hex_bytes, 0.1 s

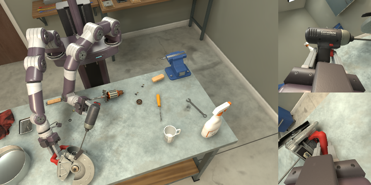R -474 1040 412, 27 80 -53, -93 35 5, 22. L -277 935 607, 80 -8 -59, -34 76 -56, 51. Base. Camera 2007, -3 78 62, 100 3 0

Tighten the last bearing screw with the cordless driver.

800800800800800800FFC7FC8067FD8008008008D3800800800
